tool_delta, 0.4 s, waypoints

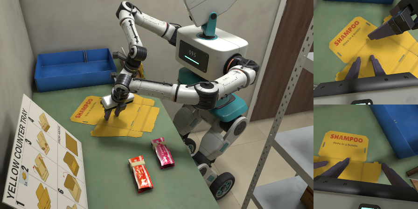R -183 707 1085, -47 88 10, 22 0 98, 128. L -180 731 935, -29 88 39, 81 1 58, 40. Base. Camera 748, 2 58 82, 100 -3 0

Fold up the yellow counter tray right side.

R516468470507499503488 L496502509499499500500 B500500500
